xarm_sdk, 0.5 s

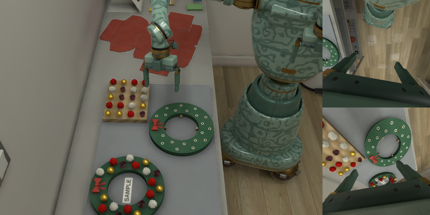R 484 -472 189, 29 12 -95, 10 98 15, 110. L 348 28 312, 0 0 -100, 0 100 0, 110. Base. Camera 1392 -209 1105, -65 -19 -74, -28 96 0
right.set_servo_cartesian([484.0, -471.6, 188.7, 170.9, 16.1, 171.8])
right.set_gripper_position(850)
left.set_servo_cartesian([347.5, 28.2, 311.8, -180.0, 0.0, -179.9])
left.set_gripper_position(850)
base.move(0.0, 0.0, 0.0)

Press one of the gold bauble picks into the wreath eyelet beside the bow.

right.set_servo_cartesian([475.0, -547.2, 155.0, 178.6, 24.3, 172.1])
left.set_servo_cartesian([347.7, 28.3, 311.4, -180.0, 0.0, -180.0])
base.move(0.1, 0.1, 0.0)
